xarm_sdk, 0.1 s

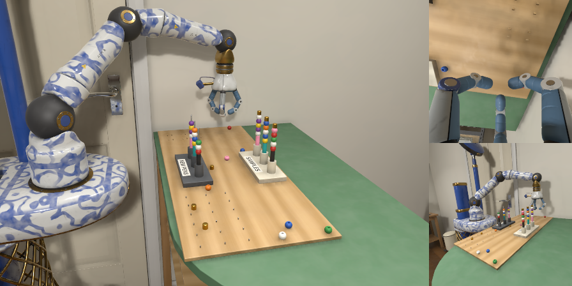R 567 241 92, 0 -1 -100, 35 93 -1, 30, tips 0 -23 132, 20 11 132, -20 12 133. Base. Camera 275 -876 446, 21 90 -37, 97 -22 1
arm.set_servo_cartesian([567.2, 241.0, 91.9, -179.2, 0.1, 159.2])
arm.set_gripper_position(178)
arm.move_thumb(0.0, -23.1, 132.3)
arm.move_index(19.6, 11.4, 132.3)
arm.move_middle(-19.9, 11.6, 132.6)
base.move(0.0, 0.0, 0.0)

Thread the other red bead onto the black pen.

arm.set_servo_cartesian([592.2, 282.0, 66.1, -179.5, 0.4, 160.7])
arm.set_gripper_position(177)
arm.move_thumb(0.0, -23.0, 132.3)
arm.move_index(19.6, 11.5, 132.3)
arm.move_middle(-19.9, 11.8, 132.5)
base.move(0.0, -0.1, 0.0)
